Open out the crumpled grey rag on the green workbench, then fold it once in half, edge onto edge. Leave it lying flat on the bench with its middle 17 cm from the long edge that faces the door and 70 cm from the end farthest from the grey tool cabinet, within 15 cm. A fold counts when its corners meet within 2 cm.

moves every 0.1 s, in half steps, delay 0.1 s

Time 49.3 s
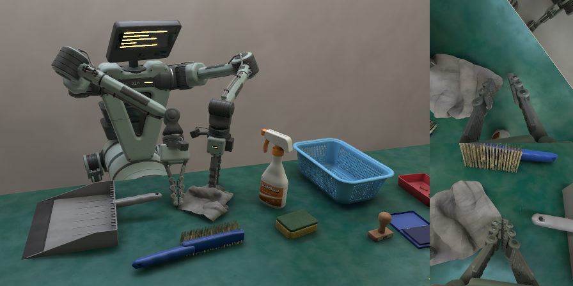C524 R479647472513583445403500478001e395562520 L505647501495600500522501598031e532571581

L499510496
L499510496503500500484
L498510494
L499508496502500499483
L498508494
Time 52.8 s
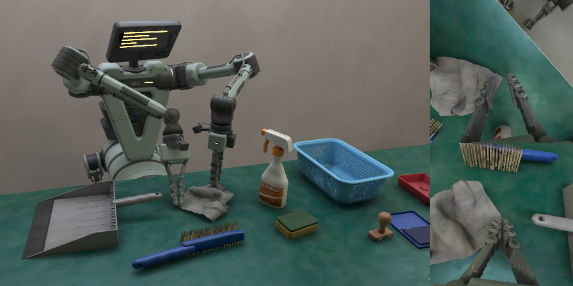C524 R479647472513583445403500477001e395562520 L507645503495600501528500596027e533572583

L500514500
L500508497500500500493
hold
L499508496503500500488
L499508496
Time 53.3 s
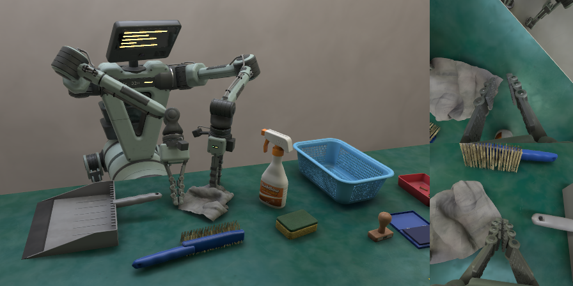C524 R479647472513583445403500477001e395562520 L506647502495600501529501596027e533573582

L499508496502500499476
L499508496
L499506493
L499504493
L498504494
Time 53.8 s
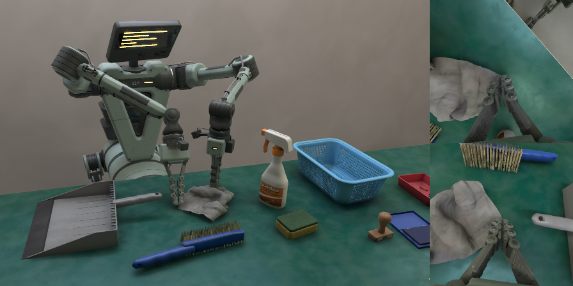C524 R479647473513583445403500477001e395562520 L506647500495600501529500596001e531574580

hold
hold
hold
R502496499 L500496497
R500486500502502499500 L502488496498500501500
R500472500500504497500 L505472496497498500500
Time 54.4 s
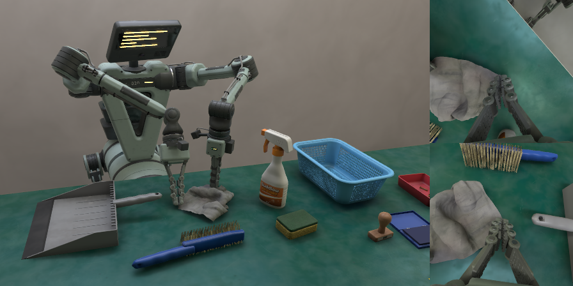C524 R479646472513583445403500478001e395561520 L506647500495600502529500596001e531573580

R498462501502504496500 L509458498496498498500e501478510
R498458501503504495500 L510452497494500500500e500472513
R497456500503506495500 L510452497494500500500
R496452498508512491500 L511450491493500498500
R494450500513516484500 L511450488492500497500
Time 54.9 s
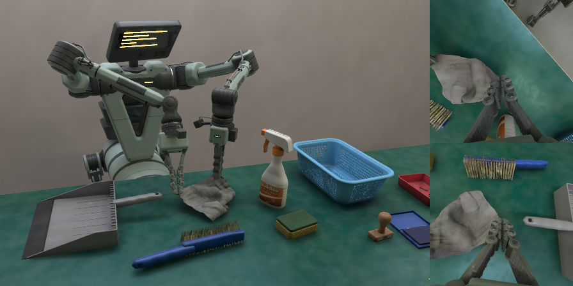C524 R479636473514583446402504482001e392558521 L508636499496600497528504596001e531568583

R492450499516520476500 L513448481488498495500
R492448499519524470500 L515448477485498495500
R489448499522526468500 L515448477483498496500
R489448499522526468500 L515448477483498496500e498476513
R492450497521528469500 L515450477485498495500e495476512
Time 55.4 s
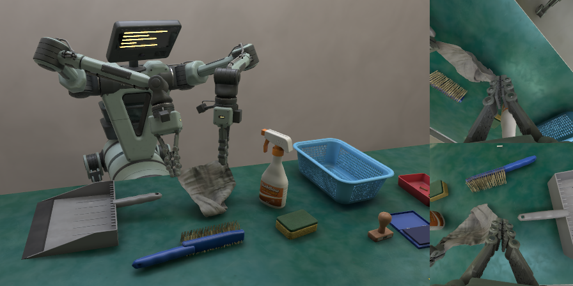C524 R477622472524587457404529504001e381556520 L512622494500599485527514595001e531563586

R495452494519532470500 L513452478485500495500e496480511
R499456493518536474500 L513456481485500495500
R502458490517538477500 L510460484485498495500
R504462489519538479500e504486507 L510462484485498497500
R505462488519538479500 L510462484486498496500
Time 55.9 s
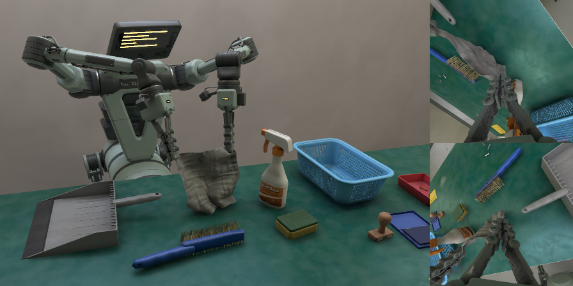C524 R476608471535586464425549543001e374554521 L515608488506595470527527592001e531557589

R507460489517540480500 L511462485486498496500
R504462489517540480500 L508462485485500495500
R505464488516538481500 L510464487486500496500
R504466489515534484500 L507466486487498498500
R505474493512526487500 L507474489490498498500
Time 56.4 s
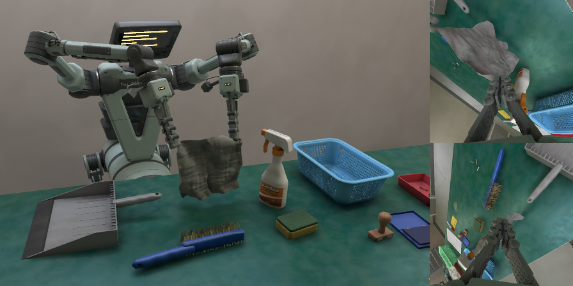C524 R477597467538585465456550575001e376551523 L518598484509590458528538588001e531555592

R502482496508518491500 L505484493493500498500
R500492497 L503492497
R502498499499502498500 L502498499
Le496492501
R500500500500500500500
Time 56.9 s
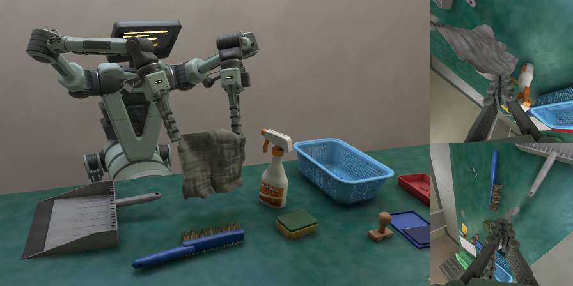C524 R478594466539585464468549581001e376550523 L519594482510588454528542587001e531554592

hold
hold
R500502500
hold
hold
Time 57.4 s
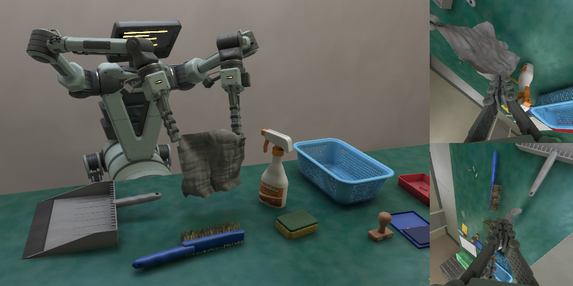C524 R478594467539585465468549581001e377550523 L519594482510588454528542587001e531553593

hold
hold
hold
hold
hold
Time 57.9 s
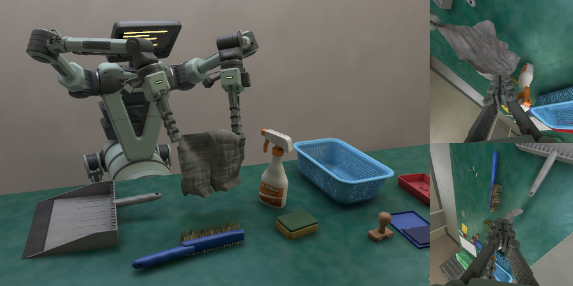C524 R478594466539585465468549581001e377550523 L519595482510588454528542587001e531553593

hold
hold
hold
hold
R502506490499500498500 L503508492499500498500
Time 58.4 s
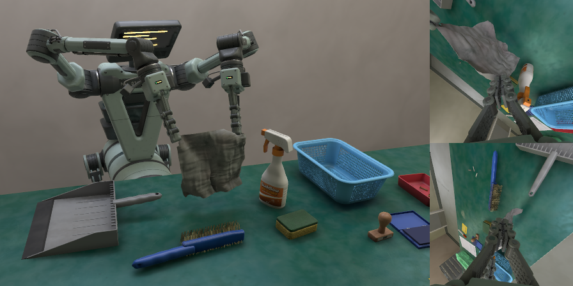C524 R478594466539585465468549581001e377550523 L519595482510588454528541587001e531553593

R506516479496500498500 L507516481497500497500
R508530467493502498500 L514530467495500497500
R510540460492502497500 L517538462495500497500
R505544472 L513544476
R498544491 L505542493
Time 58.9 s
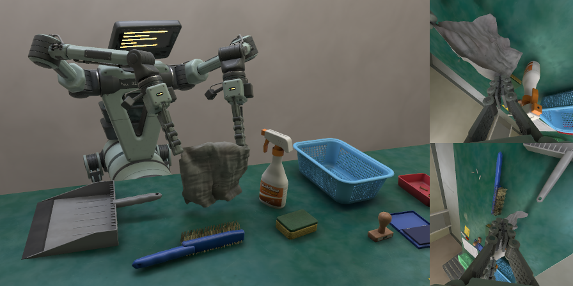C524 R480601459541582460470553579001e378554521 L522602475512587452529543586001e530557589

R490538516 L496538520503500500500
R484532537504500502500e478488505 L488532539506502500500
R481530548508500503500e477486507 L483530548507504502500e519496528
R480532554508502503500 L482532552510502505500e518496527
R477540554510500505500 L479538552511502504500e518502524
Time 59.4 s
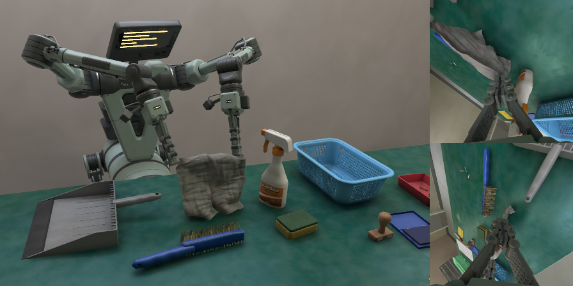C524 R475613468539584463469550581001e372554521 L519613485510589456529539587001e535559594

R477542554510500505500 L479544555513504502500e518506521
R479548555511500507500 L479548555514504504500e518508521
R480552557511500507500 L479550555512504505500e517510517
R479554555512500505500 L480554554515504505500e517512517
R479552555512500505500 L479554555515504505500
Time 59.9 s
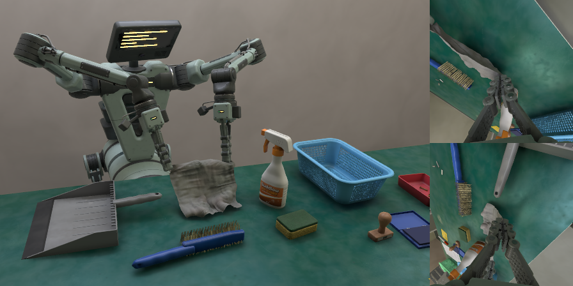C524 R470625482535589470467541585001e368553522 L514625499506594465531531590001e540561599

R479552555514500507500 L479552555515504505500
R480550557512500508500 L480550557515504505500
R480546554511500507500 L480546554515504505500
R480540551512500505500 L480540551514504504500e506506508
R482534550511500504500 L481536548513504502500
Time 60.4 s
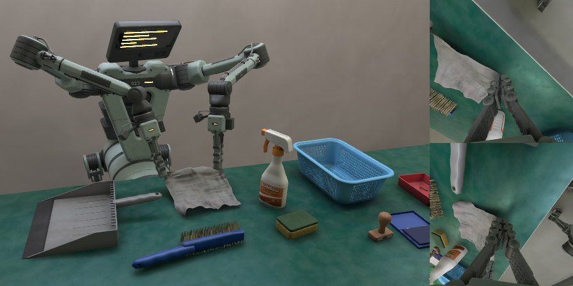C524 R464639499530594481465529589001e365555520 L507639515501598480534519592001e544565603

R484530545508500503500 L482530544511504504500
R486522533507500505500 L489522533508502503500
R491514521 L493514522506500500500
R495506510 L495506510503500500500
R498502504
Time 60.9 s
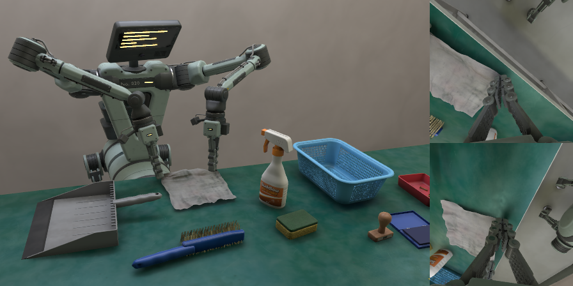C524 R460644507527595486464524590001e364556520 L504645523499599486535514593001e546567605

L500500500
hold
R502498499
R503492495 L503494495500496500500
R505486488 L505484488501490502500
R509476477500502500500 L509474477498480504500
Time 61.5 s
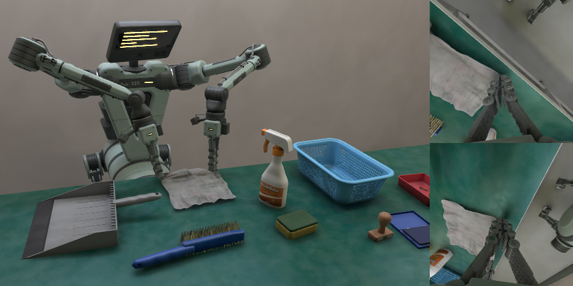C524 R461643506527595486464524590001e364556520 L505644522498599486533514593001e545566605

R514468467e508492503 L512468468495472504500
R519468460499504498500 L516468460495466504500
R519472455496504498500 L519472455495460504500e483486480
R520482449497504500500 L519482452494456505500e482486479
R521488448497504500500 L520488449494456505500e483492477
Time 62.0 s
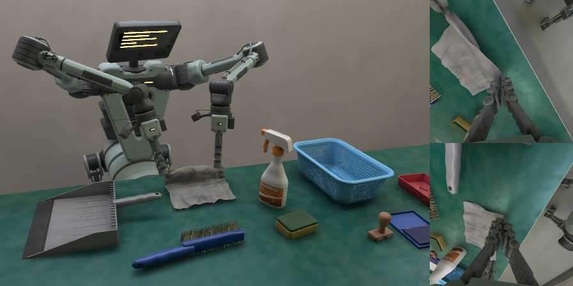C524 R466635494527595483467525591001e369556520 L509636511499598481497519598001e542563600

R523498449496504498500 L521498448495456507500e484500472
R521508451496504498500 L520508449495456507500e484504472
R520514449497504500500 L519514452494456505500e484506472
R518518453497504500500 L519518455494460505500e485506476
R516520460496504498500 L516520460494466505500
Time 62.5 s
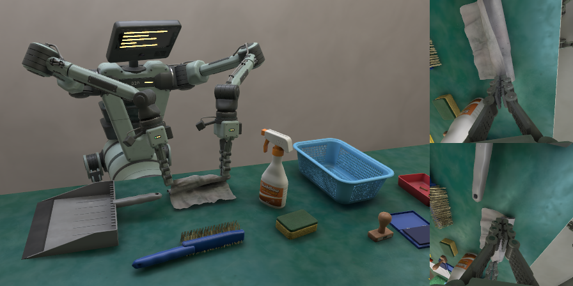C524 R472637480527594480471528592001e376560518 L515638497502597477457521588001e537564592

R514522467 L514522467495470504500
R512524471499504498500 L511524472496474501500
R510522475 L509524477496478501500
R509518482 L506518482497484503500
R505510488497500500500 L505510488498490501500
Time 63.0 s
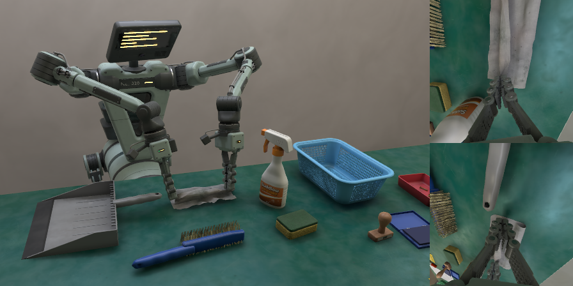C524 R475643473527594479473529592001e381565516 L517644490505597475438522576001e534567587

R502504496
hold
L500500500
hold
R500500500500502500522 L500500500500500500522
hold
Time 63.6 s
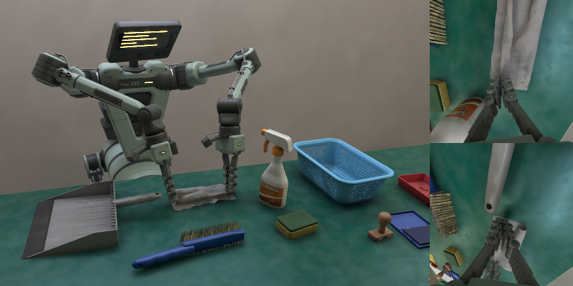C524 R475644472527594477473530592001e382566516 L518644489505597475436523574001e534568585

hold
hold
hold
hold
hold
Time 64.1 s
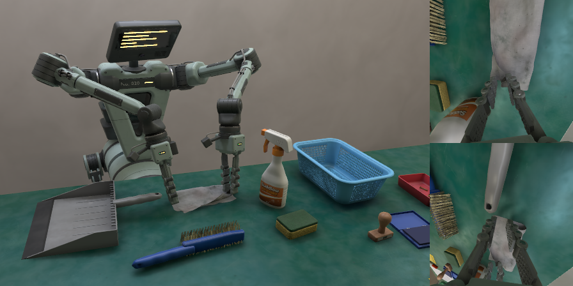C524 R475644472527594477474530592023e382566516 L518644489505597475436523574023e534568585

hold
L500498500
R497488503 L500488503
R493472504500498500500 L500472506
R487452509500496500500 L496454511499504498500
R482442513496494501500 L495442515500510497500
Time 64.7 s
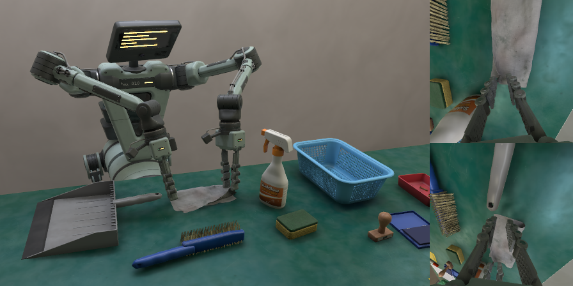C524 R474638473527594478472530591023e379563517 L517638490505597474437523574023e534565587

R480446514491486502500 L496448520502522493500e501472520
R480456514488478505500 L494460521502534490500e501474520
R478464511487474506500 L491472521502544487500
R478470511485470507500 L491476521503548485500
R479472513484470506500e471480512 L491478521503546485500
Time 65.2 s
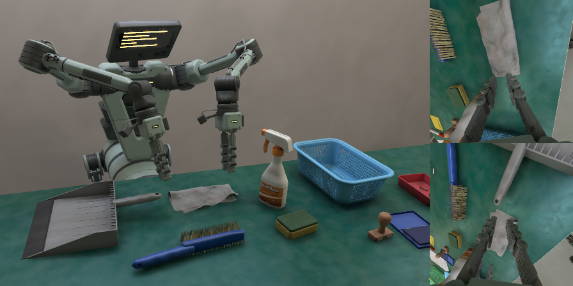C524 R469627476529592473456538581023e372558519 L516628495506596474463526589023e535560592

R481474511484474506500 L490480519502542487500
R485480507488480505500 L493486514502532490500
R490488503494486502500 L497492508502522493500
R496496501497492503500 L498496504
L500498503500502500500
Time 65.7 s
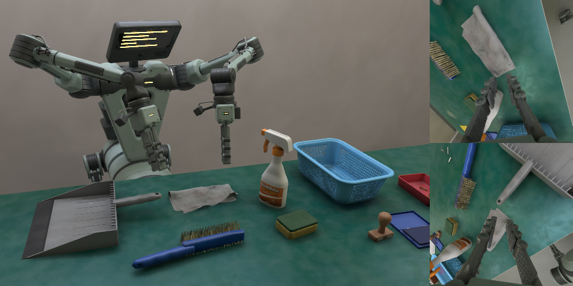C524 R464621479531590469439544566023e365554521 L514624499508596473495527596023e537559596

L500500500
R500500500
hold
hold
R506504498500494503500 L502502499500508497500
R515508495498484510494 L502504496502518493500
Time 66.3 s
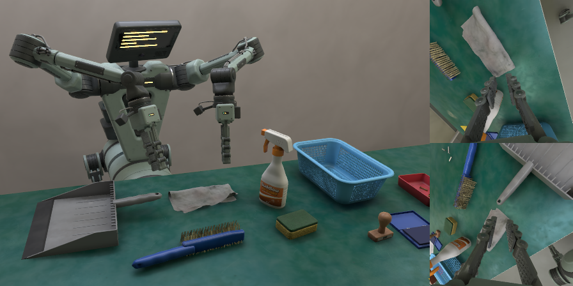C524 R465621479530590469438544565023e365554521 L514624499507596473496527596023e537559596

R526516494494470518500 L503506495504532489500e496500493
R535520491493460522490 L505508493504544483500
R538522489490454525500 L506508492504550480500
R539524488489450528487 L505510490506554479500
R541524489489450528500 L505510490504554480500e496504493
